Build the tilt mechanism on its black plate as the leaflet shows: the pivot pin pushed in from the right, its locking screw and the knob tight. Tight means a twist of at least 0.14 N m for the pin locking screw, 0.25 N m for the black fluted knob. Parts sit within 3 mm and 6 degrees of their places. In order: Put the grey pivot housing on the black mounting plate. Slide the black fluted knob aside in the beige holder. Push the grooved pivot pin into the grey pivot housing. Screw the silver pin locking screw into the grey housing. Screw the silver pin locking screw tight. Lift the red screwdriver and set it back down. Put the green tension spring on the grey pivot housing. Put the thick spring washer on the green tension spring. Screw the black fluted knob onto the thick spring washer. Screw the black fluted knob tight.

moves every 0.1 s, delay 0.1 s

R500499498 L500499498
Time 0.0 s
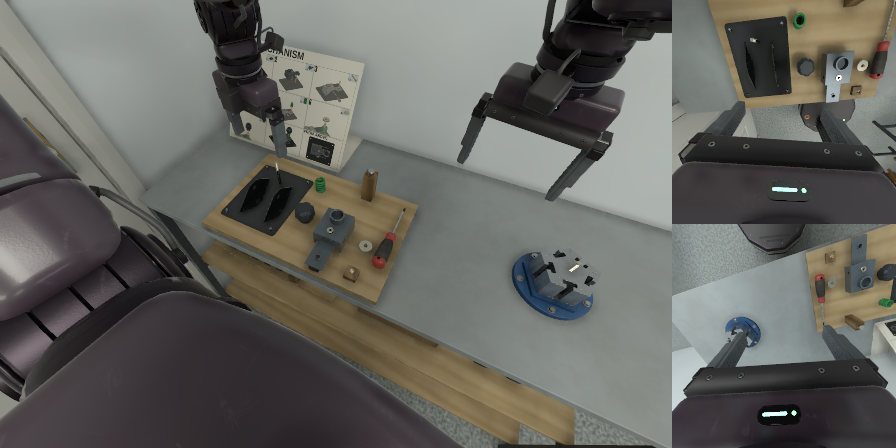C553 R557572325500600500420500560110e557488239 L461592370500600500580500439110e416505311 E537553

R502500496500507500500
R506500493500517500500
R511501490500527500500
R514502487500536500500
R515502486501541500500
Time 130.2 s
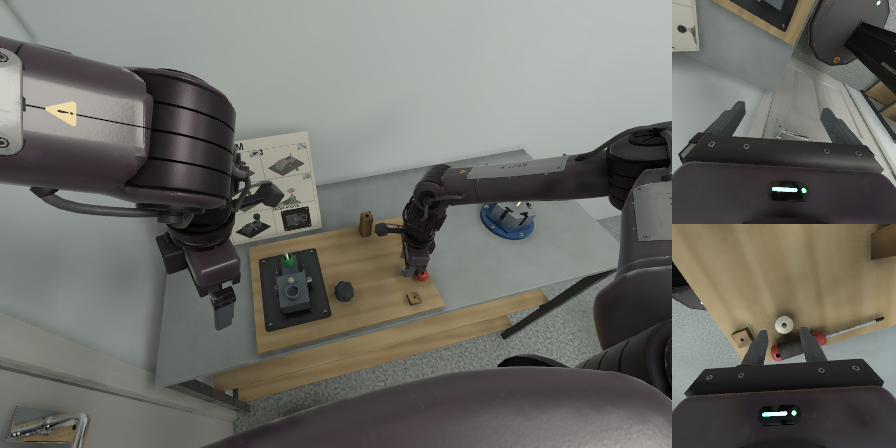C553 R545674347500600500502500600046e593558313 L452599296473596490556507417110e423490257 E483552

hold
hold
R500509499
R500518499
R500520499500500499500
R499516499
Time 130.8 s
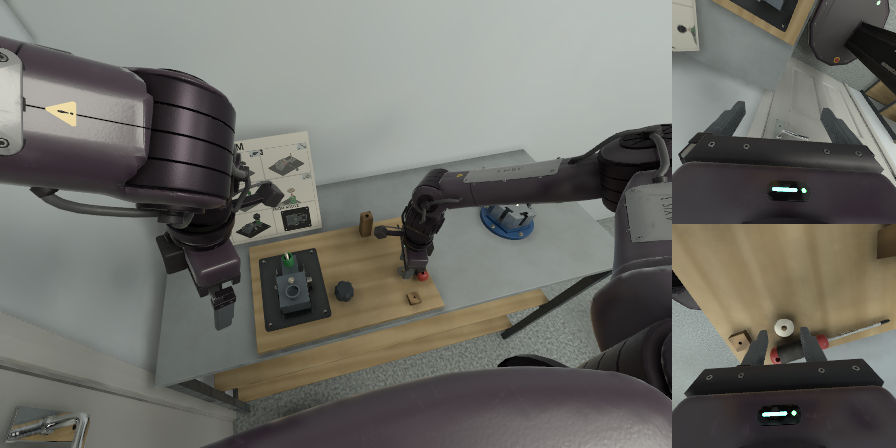C553 R545679348500600500502500600046e591561315 L452599296473596490556507417110e423490257 E483552

R499509498
hold
hold
R500499499500500500460
R499499499500500500460
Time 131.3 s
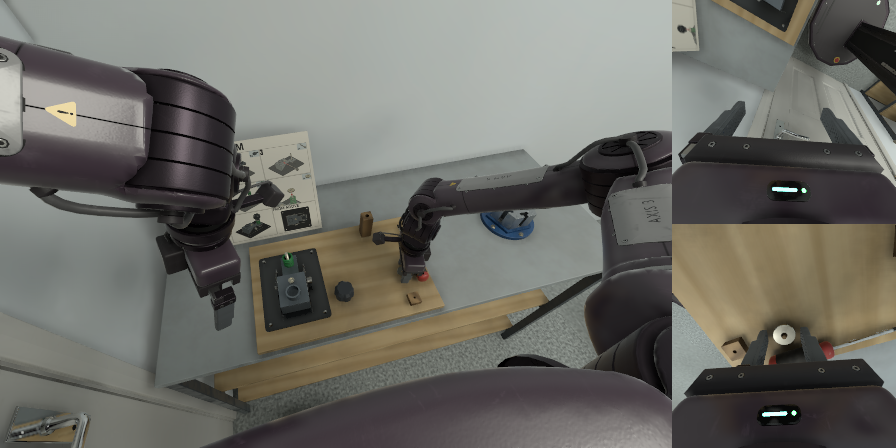C553 R545683347500600500502500600046e590563315 L452599296473596490556507417110e423490257 E483552

R499499499500500500460
hold
R500499499500500500460
R500499499500500500469
hold
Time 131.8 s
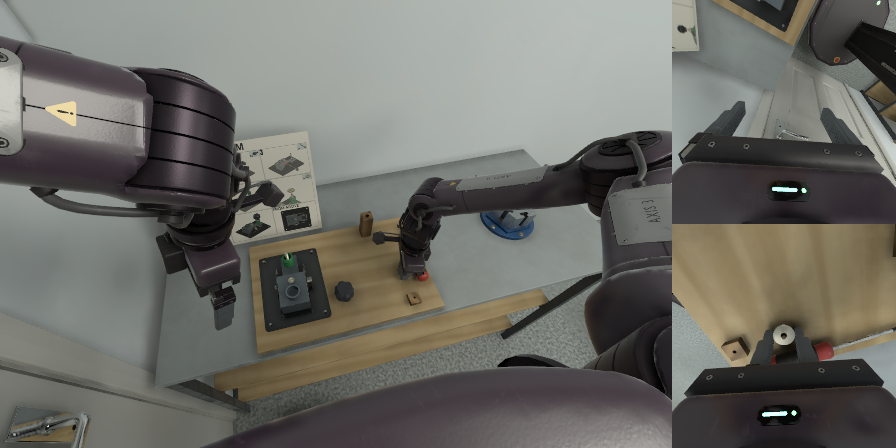C553 R545683348500600500502500600030e590563315 L452599296473596490556507417110e423490257 E483552

hold
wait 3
R499491498
R499482498
R497469499
R493460499
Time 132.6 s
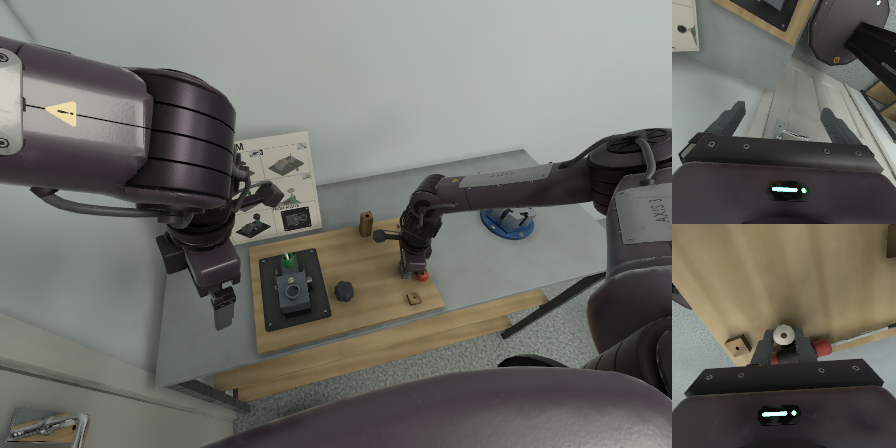C553 R545678347500600500502500600030e593559314 L452599296473596490556507417110e423490257 E483552

R481457500e498481503
R468460501e485483511
R455468501
R446477502
R443487502
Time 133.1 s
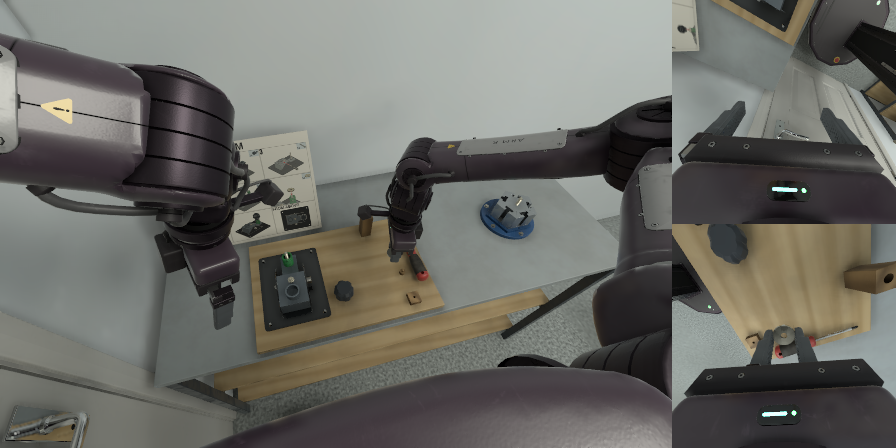C553 R529658348500600500502500600030e583551319 L452598296473596490556507417110e423490257 E483552

R442493502
R441497501
R441499501
R441500501
R443501501
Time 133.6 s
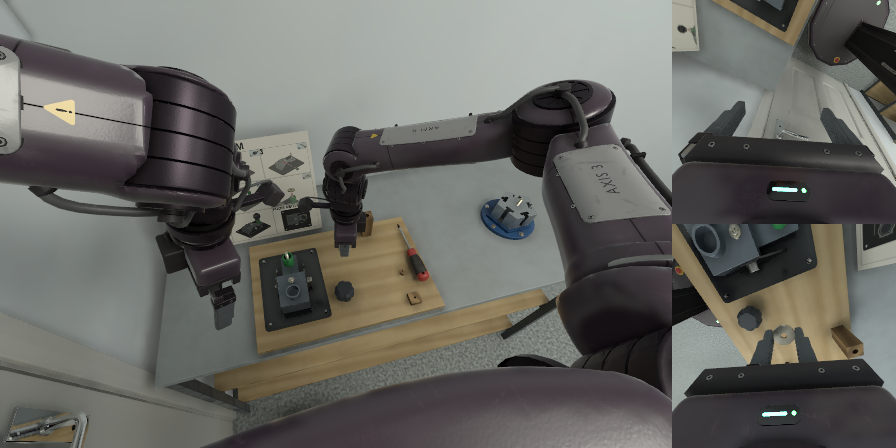C553 R497655350500600499502501600030e556554326 L452599296473596490556507417110e424490257 E483552

R450502501
R458503501
R467503501
R474503500
R477505500
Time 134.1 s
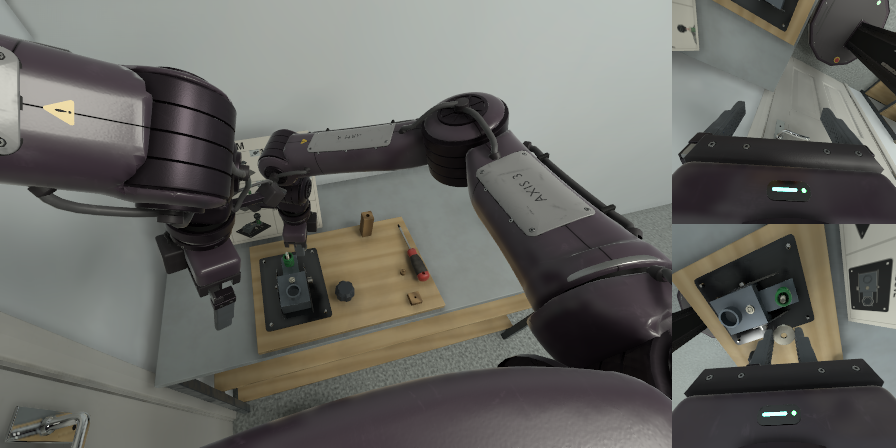C553 R474657351500600499502501600030e535558325 L452599296473596490556507417110e424490257 E483552

R480509500
R487512500
R494513500
R499509499
hold
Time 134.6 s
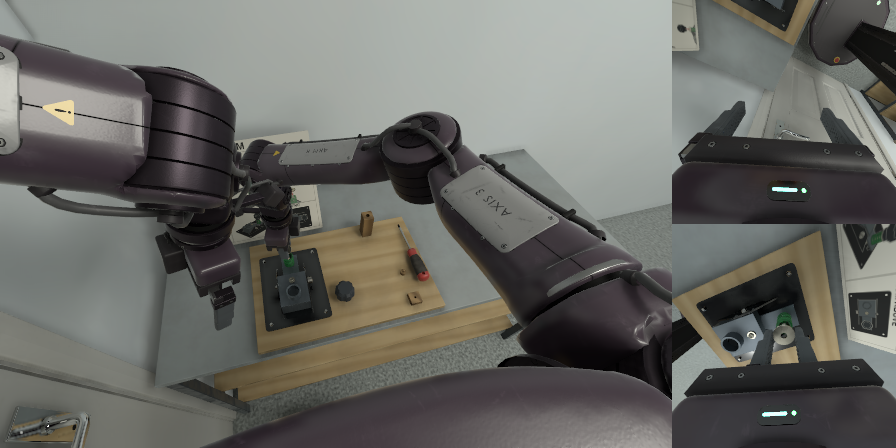C553 R466663351500600500502500600030e526562322 L452599296474596490556507417110e424490257 E483552

hold
hold
hold
hold
R502499499
R503499499
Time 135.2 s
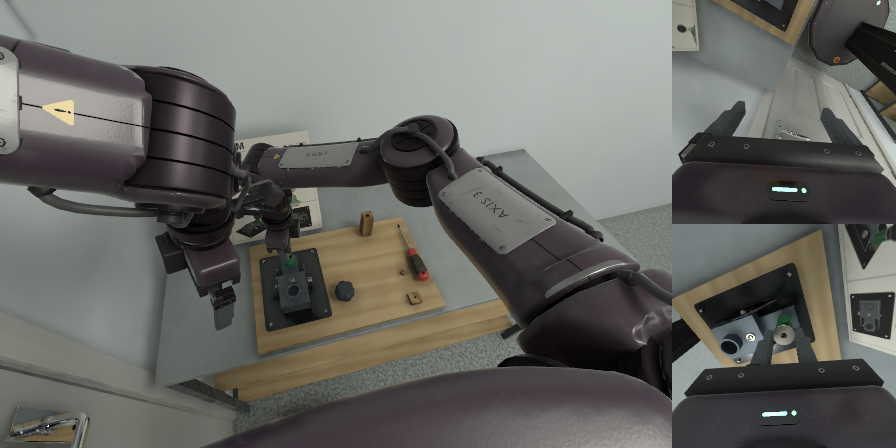C553 R466663351500600500502500600030e527562322 L452599296474596490556506417110e424490257 E483552

hold
hold
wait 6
R501502498
R501504498501501500500
R500505499
